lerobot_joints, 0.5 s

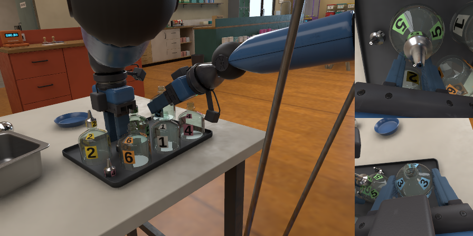R joints -33 3 74 1 -19 -2, 540 87 82, 71 47 -52, 56 -83 0, 64. L joints 0 6 81 0 -87 116, 474 214 35, 0 0 -100, -90 -44 0, 31. Torso joints 802. Base. Camera -109 255 282, 90 -28 -34, -32 -95 -5
{"right_j1.pos": -33.2, "right_j2.pos": 3.5, "right_j3.pos": 73.6, "right_j4.pos": 1.4, "right_j5.pos": -18.6, "right_j6.pos": -1.8, "right_grip.pos": 68, "left_j1.pos": -0.3, "left_j2.pos": 6.5, "left_j3.pos": 80.9, "left_j4.pos": 0.0, "left_j5.pos": -87.2, "left_j6.pos": 116.2, "left_grip.pos": 33, "t1.pos": 802.0, "forward.pos": 0.0, "left.pos": 0.0, "turn_left.pos": 0.0}

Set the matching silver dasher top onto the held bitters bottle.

{"right_j1.pos": -33.2, "right_j2.pos": 3.4, "right_j3.pos": 73.7, "right_j4.pos": 1.4, "right_j5.pos": -18.6, "right_j6.pos": -1.8, "right_grip.pos": 58, "left_j1.pos": -0.4, "left_j2.pos": 6.4, "left_j3.pos": 81.0, "left_j4.pos": 0.0, "left_j5.pos": -87.1, "left_j6.pos": 116.2, "left_grip.pos": 3, "t1.pos": 802.0, "forward.pos": 0.0, "left.pos": 0.0, "turn_left.pos": 0.0}
